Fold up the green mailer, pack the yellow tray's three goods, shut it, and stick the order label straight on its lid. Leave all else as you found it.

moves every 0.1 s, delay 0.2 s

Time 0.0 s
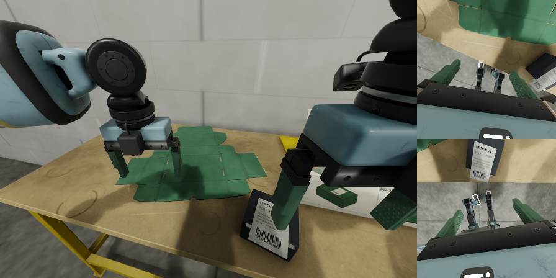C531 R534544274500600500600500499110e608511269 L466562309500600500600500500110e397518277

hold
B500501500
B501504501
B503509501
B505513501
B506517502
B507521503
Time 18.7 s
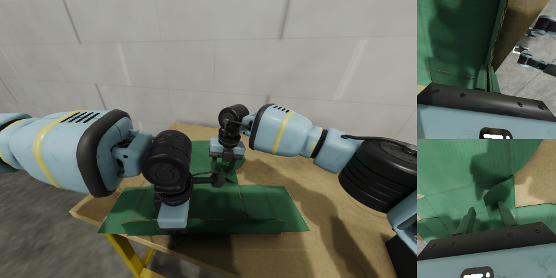C531 R508601348492600500600508500050e569546294 L483594298500600504500504400002e407528286

R500502500500500500500
R509482500500500506500
R517464499500500511500 L500501500499500500500
R522454498500500509500
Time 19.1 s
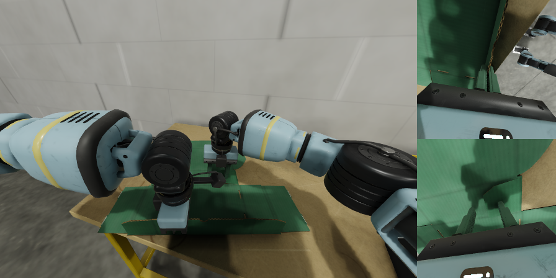C531 R510598348489599500599511500050e569546294 L483594298500600504500504400002e407528286

R524456494500500504500
R525466483
R527478470
R527489461
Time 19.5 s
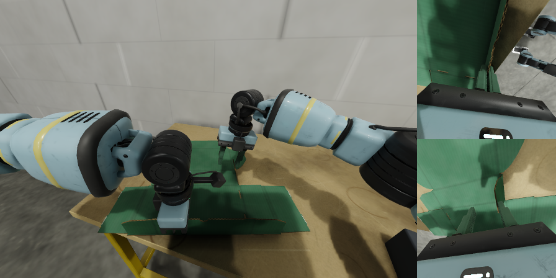C531 R519583344483599501599517500050e583539291 L483594298500600504500504400002e407528286

R525496457e544497481
R525499455e542499479
R525499455e540500477
R525500455e537502476
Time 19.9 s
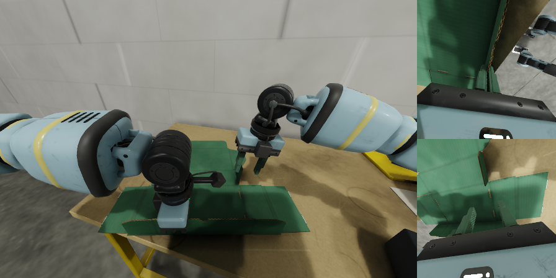C531 R532579324483599501599517500050e602538283 L483594298500600504500504400002e407528286

R524501454e535500474
R522503453
R520506453
R517513456
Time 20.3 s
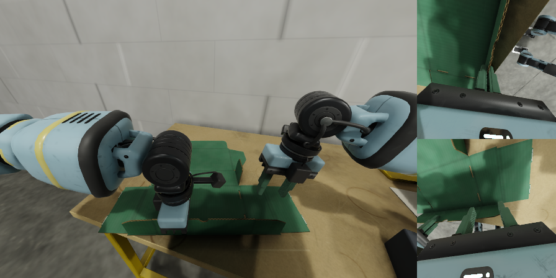C531 R541580306483599501599517500050e618539272 L483594298500600504500504400002e407528286

R514522462
R509535478
R503542496499500501500e506516494
R500529513
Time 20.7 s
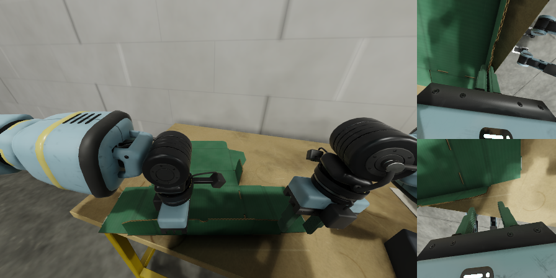C531 R547589291483599501599517500050e627544262 L483594298500600504500504400002e407528286

R500510524
R498500529
R495499529
R489500527
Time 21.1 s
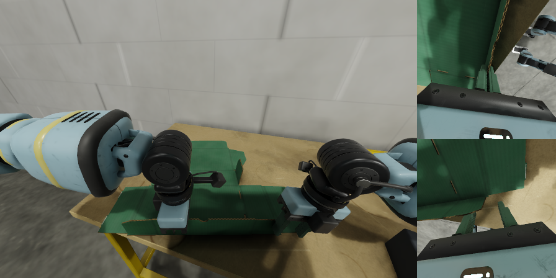C531 R547596299482598500598518500050e625547265 L483594298500600504500504400002e407528286

R483500524
R478500518
R474500513
R472500507e478497518
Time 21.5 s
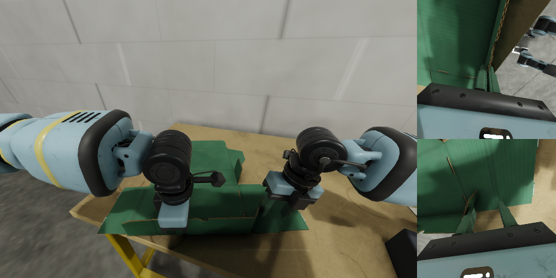C531 R540596309482598500598518500050e617547273 L483594298500600504501504400002e407528286

R472500502e478494516
R472500495
R474500488500500500500
R478501481
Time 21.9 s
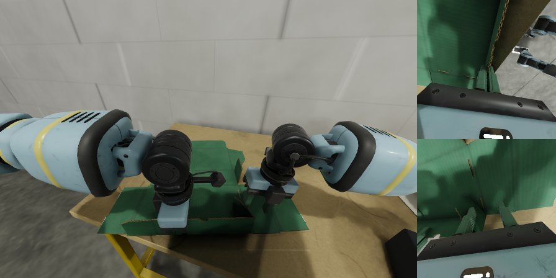C531 R526597310483598500598517500050e608546280 L483594298500600504501504400002e407528286

R483500479
R490500486
L501501500
hold
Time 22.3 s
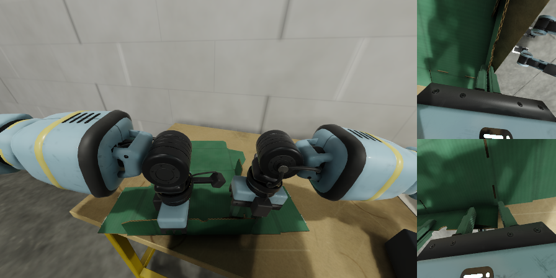C531 R520597303483599500599517500050e604545282 L482594298500600503499503400002e407528286

hold
R511499514
R522495528
R527481525
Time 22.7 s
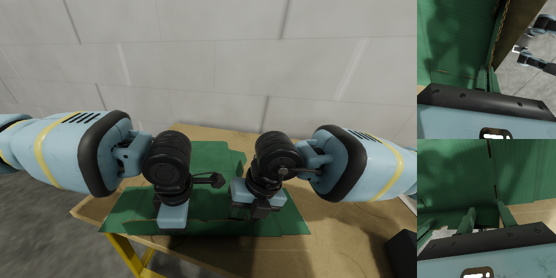C531 R522596305483599500599517500050e605546282 L483594298500600503499503400002e407528286

R522469512500503500500
R511468500497515501500e508483493
R500476493494528502500e503484496
R491487489492537502500
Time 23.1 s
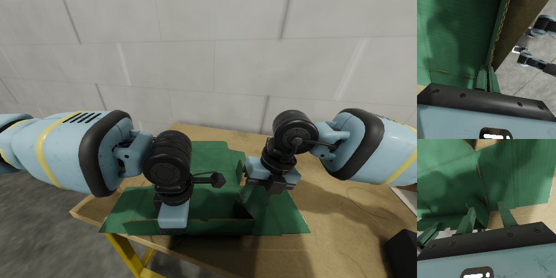C531 R530584311481598500597518484050e609541279 L483594298500600504500504400002e407528286

R485494486491541502500
R483497486491543502500
R482497486491544503500e496492502
R483498486491544503500e496491501
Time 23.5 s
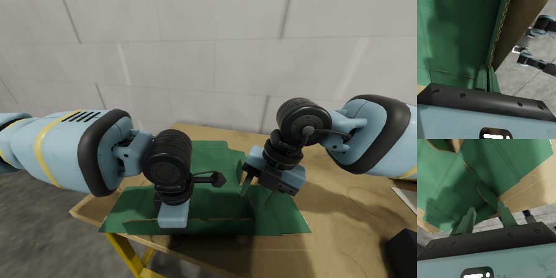C531 R525581306478598500574516435050e608537279 L483594298500600504500504400002e407528286

R483499486491543503500e494492502
R484506487492541503500e493495503
R486515489492536502500e494500504
R492529494495522501500e497509504 Le500500500
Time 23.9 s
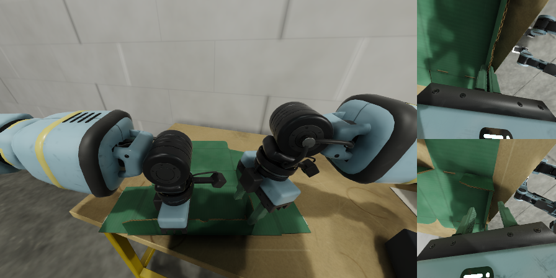C531 R517582300475597503519508402050e606534280 L483594298500600504500504400002e407528286

R497538499498508501500e501518503
R500526501
hold
R500500500
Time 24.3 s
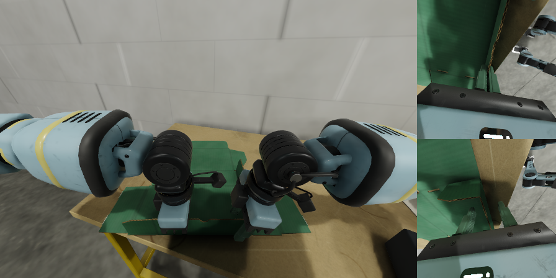C531 R515594298474596503500503400050e605539281 L483594298500600503500503400002e407528286

hold
R500500501500500500460
R500500501500500500460
R500500500500500500460
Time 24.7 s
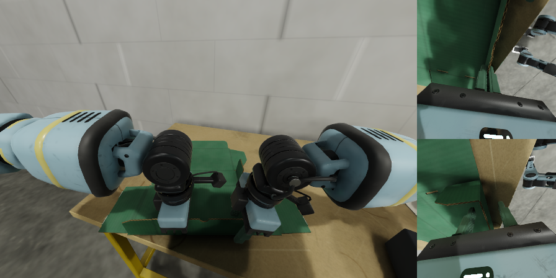C531 R515594299474596503500503400036e605539281 L483594298500600504500504400002e407528286

R500500500500500500471
hold
hold
hold
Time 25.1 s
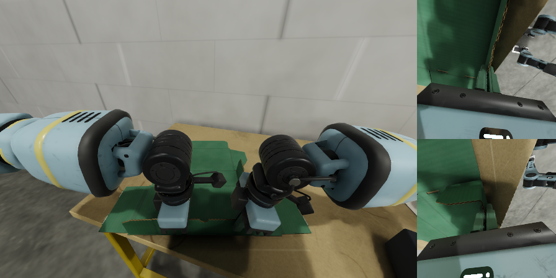C531 R515594299474596503499503400003e605539281 L483594298500600503500503400002e407528286

hold
L500501500500500499540
L500501500500500499540
L500501500500500500540
L500500500500500500529
hold
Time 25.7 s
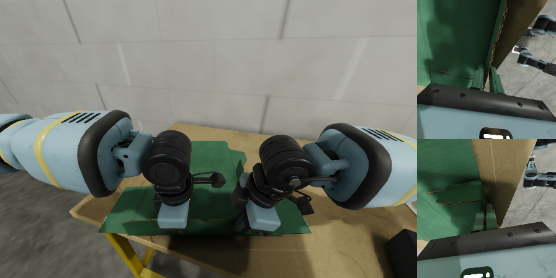C531 R515594299474596504499504400003e605539281 L483594298500600503500503400028e407528286

hold
L498488500500499500500
L495467500500498500500
L487462498499489499500
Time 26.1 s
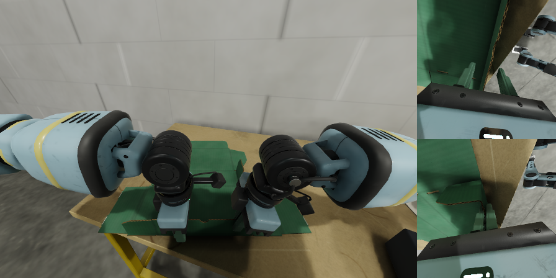C531 R515594299474596504499504400003e605539281 L483594297500600503500503400050e406527285

L476475495497473497500e474488484
L468490493496463496500e466493480
L466498493495460496500e463498478
L466501494495459496500e464502477
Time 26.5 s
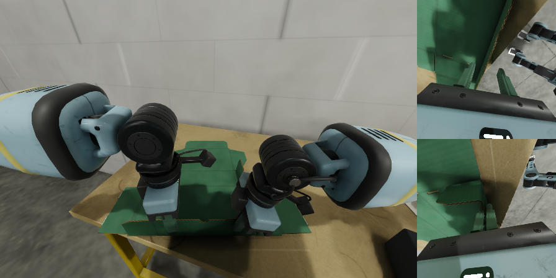C531 R515594299474596504500504400003e605539281 L475581296502600501527501404050e396522279

L467501494495459495500
L467501494495459495500
L467502494495460496500
L468505495496460496500e469508469
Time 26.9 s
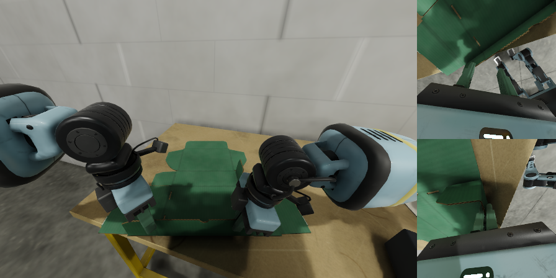C531 R515594299474596504500504400003e605539281 L459582293511599498582490444050e380525268

L468510496496461496500
L475522498496470497500e478522479
L488539500498485499500e488528494
L497538508e499518505
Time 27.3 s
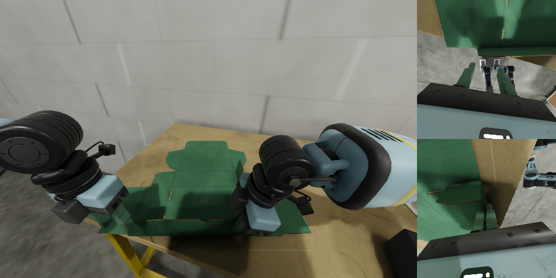C531 R515594299474596504500504400003e605539281 L446587291518598500598482496050e368531256

L499519520500499500500
L501503528
L504499529
L508499528
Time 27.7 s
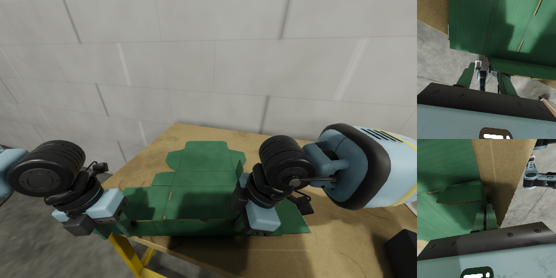C531 R515594299474596504500504400003e605539281 L445597297518598500598482500050e369536259

L514500525
L520500521
L524500516
L527499510e522494519
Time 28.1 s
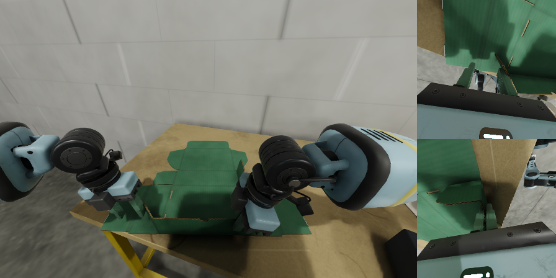C531 R515594299474596504499504400003e605539281 L451597309518598499598482500050e376536268

L529500504e521494517
L528500497e519494514
L527500491
L524499485
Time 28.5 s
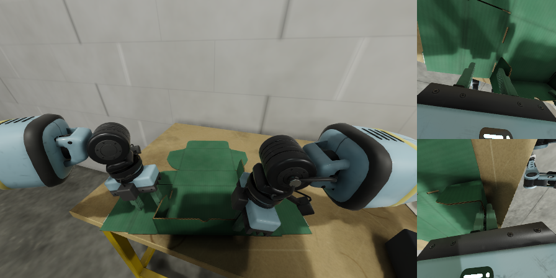C531 R515594299474596504499504400003e605539281 L462596311517598500598483500050e385533275

L520500479
L514500482
L506500491
L494499505
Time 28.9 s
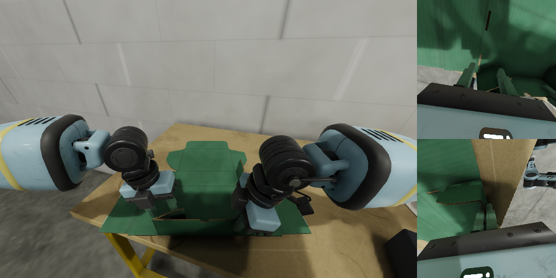C531 R515594299474596504500504400003e605539281 L471597305517599500599483500050e390532278

L479497521
L471487525
L473471516
L475463511500500498500e485487484
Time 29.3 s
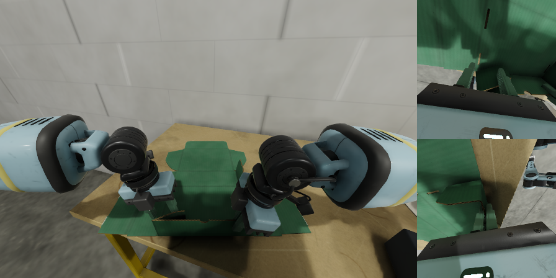C531 R515594299474596503500504400003e605539281 L466595309518598500598482500050e386533275

L472466513500500495500
L469473518500500491500
L467477522500500488500
L474484519500500490500
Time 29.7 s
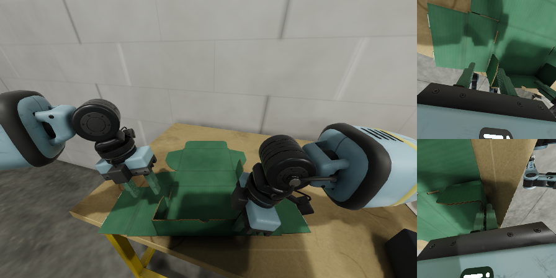C531 R515594299474596504500504400003e605539281 L454581315523597500597477500050e378530268

L488493509500500495500
L498499502
hold
hold
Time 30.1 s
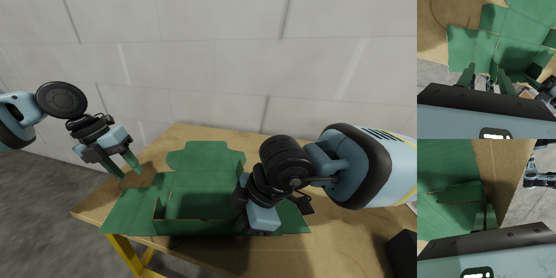C531 R515594299474596503500504400003e605539281 L445575321535594500594465500050e374532265

hold
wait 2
L501500499
hold
hold
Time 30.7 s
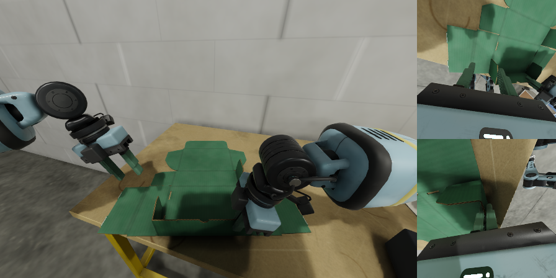C531 R515594299474596503500504400003e605539281 L445575321534594500594466500050e374532265

hold
R500494499508500500500 L500506518500500495500
R500487499517500500500 L500511535500500490500e509511513
R500484499520500500500 L500515541500500489500e513513517
R500484499519500500500 L500514541500500489500e516515518
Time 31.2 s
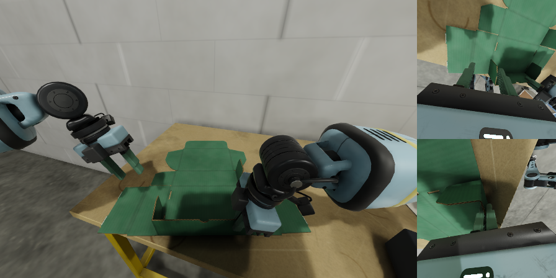C531 R515592298474596512500512401003e606536280 L445577326539592500592461500050e376535268

R501485499519499500500 L500514541500500488500e517517518
R500484499518499500500 L500514539501500489500
R500490499511500500500 L501522524501500491500
L502530508500500493500
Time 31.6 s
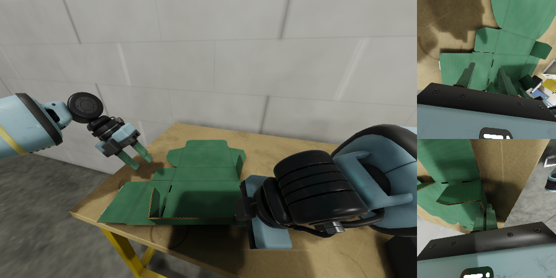C531 R515585298474588539500541409003e607531278 L445583344554584499584446500050e384542275

L502534501500500495500
L505532500500500496500
L516522500501499497500e503510502
R500501500 L525510500501500498500e508503506
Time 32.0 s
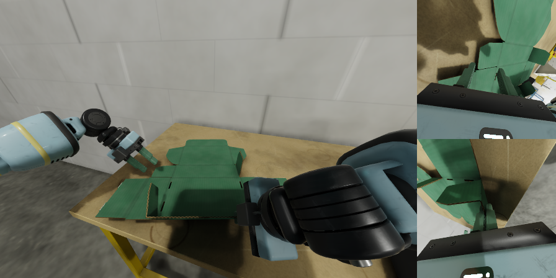C531 R515583298474585545500546411003e607531278 L447597348563578499578437500050e385551276

R500505500494500500500 L520502499500500499500
R500511500488500500500 L508501499
R498512501486499501500 L503498500
R499512501485499501500 L503497500
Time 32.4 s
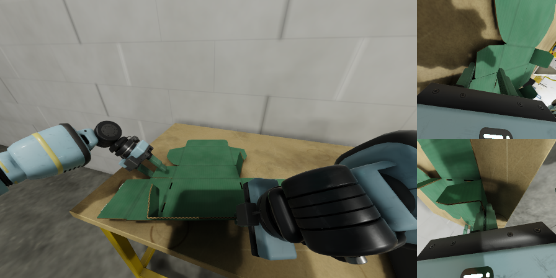C531 R516586298475589537499538408003e606532279 L454600348564577500577436500050e387552278

R500511501485499500500 L503497500
R499511501485499500500 L503496500500500501500
R499512500485499500500e496508504 L508490500500500504500
R500511500486498500500e497505503 L514484500500500508500
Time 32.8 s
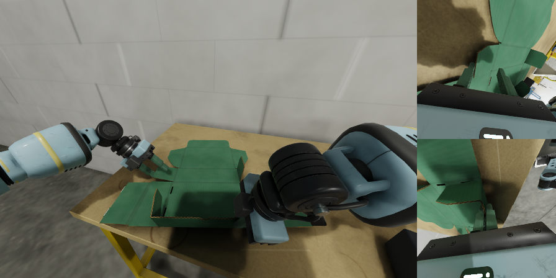C531 R515591299474595516498517401003e606537280 L455599348564577500577436500050e387551278

R500506499492498500500e498503502 L519483500500500511500
R500502499e499502501 L521485500500500513500
R500501499499499500500 L522490499500500513500
L524493500500500513500
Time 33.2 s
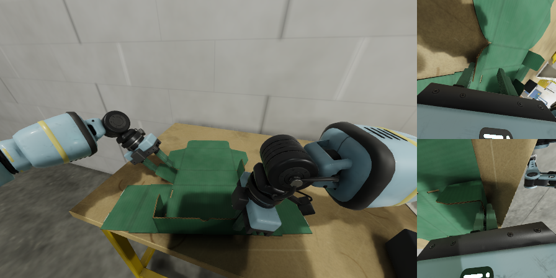C531 R515594299474596504499504400003e605538281 L461593348554584500584446500050e394543282

L525499500500500513500
L525502500500500513500
L524507500500500513500
L523512500500500513500e535491509
